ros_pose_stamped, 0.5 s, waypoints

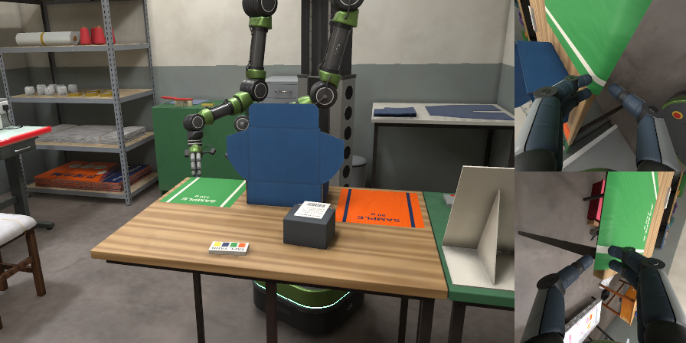R 536 -178 802, 51 61 -61, 40 47 79, 22, tips 0 -19 146, 12 19 147, -12 19 147. L 433 16 801, 51 61 -61, -39 -47 -79, 23, tips 0 20 145, 12 -20 146, -12 -20 146. Base. Camera 1620 1170 1344, -70 -65 -30, -68 74 -2
right_pose: {position: {x: 0.5357, y: -0.1783, z: 0.8021}, orientation: {x: 0.307, y: 0.844, z: 0.414, w: 0.149}}
right_gripper: {position: 0.0217}
right_thumb: {thumb_x: 0.0000, thumb_y: -0.0194, thumb_z: 0.1458}
right_index: {index_x: 0.0115, index_y: 0.0194, index_z: 0.1469}
right_middle: {middle_x: -0.0115, middle_y: 0.0195, middle_z: 0.1469}
left_pose: {position: {x: 0.4332, y: 0.0156, z: 0.8014}, orientation: {x: -0.843, y: 0.308, z: -0.150, w: 0.414}}
left_gripper: {position: 0.0233}
left_thumb: {thumb_x: 0.0000, thumb_y: 0.0204, thumb_z: 0.1453}
left_index: {index_x: 0.0115, index_y: -0.0199, index_z: 0.1464}
left_middle: {middle_x: -0.0115, middle_y: -0.0199, middle_z: 0.1464}
base: {forward: 0.0000, left: 0.0000, turn_left: 0.000}

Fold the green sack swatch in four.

right_pose: {position: {x: 0.5359, y: -0.1763, z: 0.8022}, orientation: {x: 0.285, y: 0.781, z: 0.523, w: 0.190}}
right_gripper: {position: 0.0085}
right_thumb: {thumb_x: 0.0000, thumb_y: -0.0115, thumb_z: 0.1437}
right_index: {index_x: 0.0115, index_y: 0.0124, index_z: 0.1454}
right_middle: {middle_x: -0.0115, middle_y: 0.0125, middle_z: 0.1454}
left_pose: {position: {x: 0.4335, y: 0.0164, z: 0.8024}, orientation: {x: -0.779, y: 0.287, z: -0.194, w: 0.523}}
left_gripper: {position: 0.0113}
left_thumb: {thumb_x: 0.0000, thumb_y: 0.0121, thumb_z: 0.1438}
left_index: {index_x: 0.0115, index_y: -0.0133, index_z: 0.1454}
left_middle: {middle_x: -0.0115, middle_y: -0.0133, middle_z: 0.1454}
base: {forward: 0.0001, left: -0.0001, turn_left: 0.000}
